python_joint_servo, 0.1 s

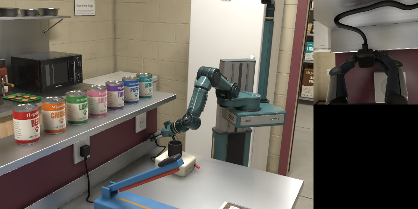R joints 79 -29 55 96 -76 63 58, 167 -541 988, -64 -58 -50, 67 -74 1, 31, tips 0 -23 123, 10 23 124, -10 23 122. Torso joints 760. Camera 1733 -927 1594, -93 24 -27, 24 97 2
arm.servo_j([1.380, -0.503, 0.961, 1.676, -1.334, 1.093, 1.006])
arm.gripper.move(0.031)
arm.move_thumb(0.000, -0.023, 0.123)
arm.move_index(0.010, 0.023, 0.124)
arm.move_middle(-0.010, 0.023, 0.122)
torso.move(0.760)

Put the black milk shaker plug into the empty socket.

arm.servo_j([1.359, -0.499, 0.961, 1.658, -1.341, 1.150, 0.997])
arm.gripper.move(0.016)
arm.move_thumb(0.000, -0.012, 0.120)
arm.move_index(0.010, 0.012, 0.121)
arm.move_middle(-0.010, 0.015, 0.121)
